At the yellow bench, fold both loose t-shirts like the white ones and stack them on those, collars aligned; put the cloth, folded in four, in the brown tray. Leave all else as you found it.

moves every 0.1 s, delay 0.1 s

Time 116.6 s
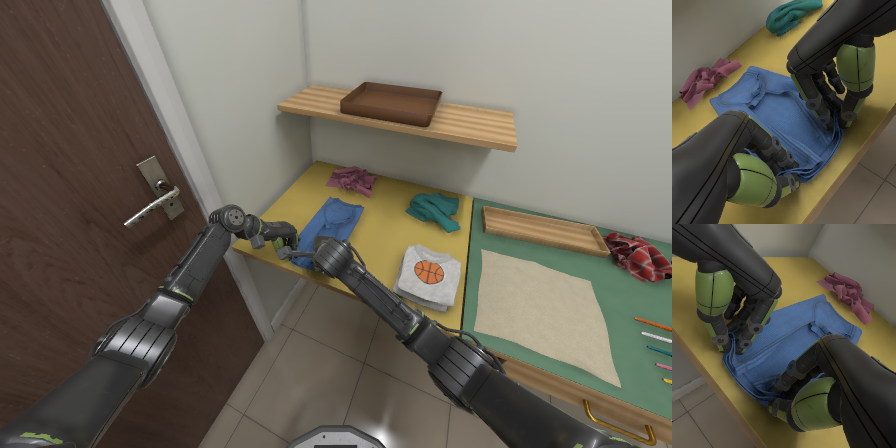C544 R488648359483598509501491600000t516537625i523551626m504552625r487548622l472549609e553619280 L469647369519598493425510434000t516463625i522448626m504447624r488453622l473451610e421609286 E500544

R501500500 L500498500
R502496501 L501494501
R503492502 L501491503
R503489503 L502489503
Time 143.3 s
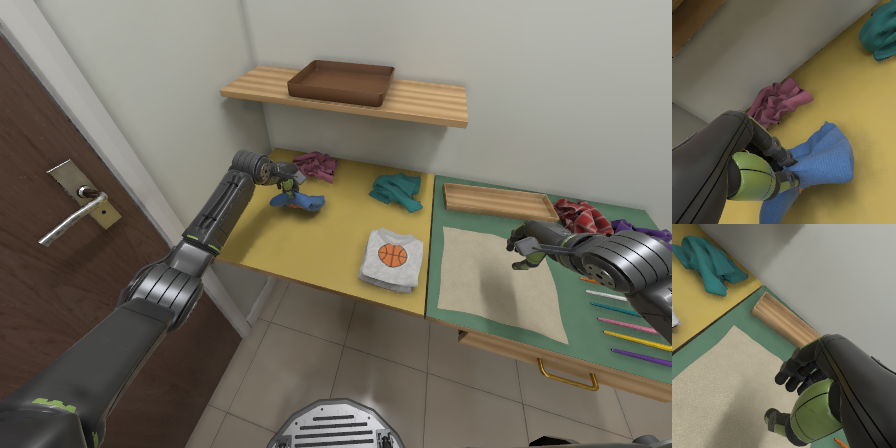C548 R598616327503599515521484596028t515526624i521568625m504568625r488569622l472571609e626588229 L469624394504599515471515406000t516461626i523447627m503448626r487453621l472451609e431597296 E497547

L500475501497500501500
L499474501497500501500
L499474501496500501500
L500474501496500501500
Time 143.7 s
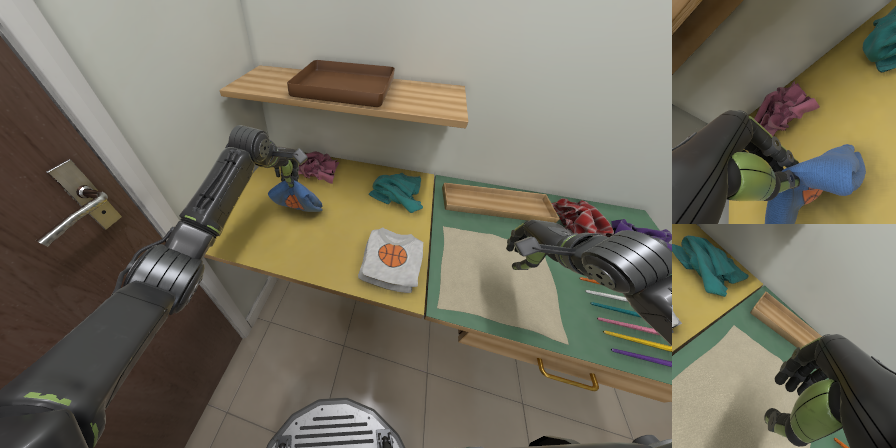C548 R598616327503599515521484596028t515526624i521568625m504568625r488569622l472571609e626588229 L469613395503599510470510405000t515461626i523447627m503448626r487453621l472451609e433590300 E497547

L500475501497500501500
L500477498497500501500
L500478496
L500480496498500500500
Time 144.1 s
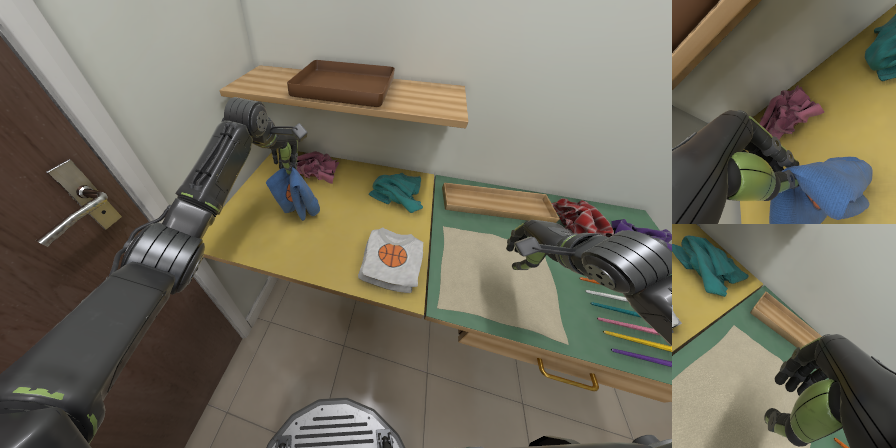C548 R598616327503599515521484596028t515526624i521568625m504568625r488569622l472571609e626588229 L469603395501600504470504405000t515461626i523447627m503448626r487453621l472451609e435582304 E497547

L499480496497500500500
L500480495498500501500
L500481495498500501500
L500488497
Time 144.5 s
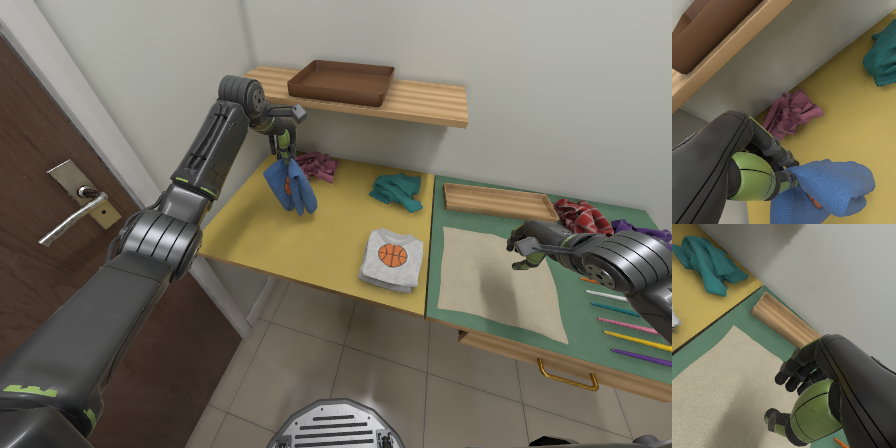C548 R598616327503599515521484596028t515526624i521568625m504568625r488569622l472571609e626588229 L470594394500600501470501404000t515461626i523447627m503448626r487453621l472451609e436577305 E497547

hold
L499499499
hold
hold
